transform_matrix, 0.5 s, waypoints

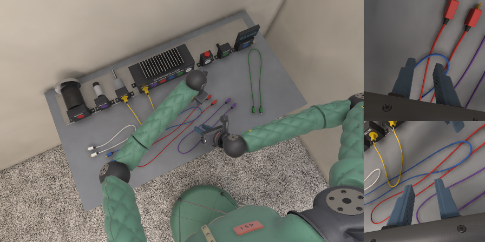R 497 -135 149, 69 26 -67, -2 -92 -39, 31. L 647 -194 71, -6 -2 -100, -93 -35 7, 28. Base. Camera 316 57 1141, 24 -13 -96, -45 -89 1
right matrix: 0.721 -0.025 0.692 0.497 -0.284 -0.922 0.262 -0.135 0.632 -0.385 -0.673 0.149; gripper: 0.031
left matrix: 0.352 -0.934 -0.061 0.647 -0.936 -0.351 -0.022 -0.194 0.000 0.065 -0.998 0.071; gripper: 0.028
base: 0.000 0.000 0.000

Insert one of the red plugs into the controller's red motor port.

right matrix: 0.721 -0.025 0.692 0.497 -0.283 -0.922 0.262 -0.135 0.632 -0.385 -0.673 0.149
left matrix: 0.258 -0.966 0.000 0.650 -0.966 -0.258 0.002 -0.288 -0.002 -0.001 -1.000 0.065
